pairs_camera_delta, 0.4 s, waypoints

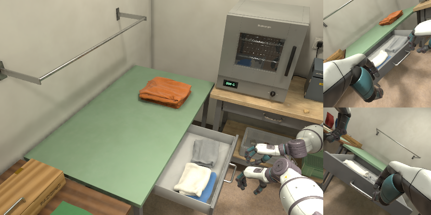R 498 300 1533, -45 64 63, -83 -56 -3, 11, tips 22 40 153, 29 69 154, 6 74 154. L 421 384 1304, -2 81 58, 78 37 -49, 38, tips 21 -29 153, 30 -87 154, 6 -87 154. Base. Camera 1938, 1 -82 -57

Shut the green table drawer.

R: position x=-3 y=+14 z=+84 rotation rx=+6.3 ry=-5.4 rz=+15.1 grip=-11 thumb thumb_x=+0 thumb_y=+8 thumb_z=+0 index index_x=+0 index_y=-4 index_z=+0 middle middle_x=+0 middle_y=-9 middle_z=+0 | L: position x=+0 y=+0 z=+0 rotation rx=-0.1 ry=+0.0 rz=+0.0 grip=+1 thumb thumb_x=+0 thumb_y=+0 thumb_z=+0 index index_x=+0 index_y=-1 index_z=+1 middle middle_x=+0 middle_y=+0 middle_z=+1 | base forward=+0 left=+0 turn_left=+0.0
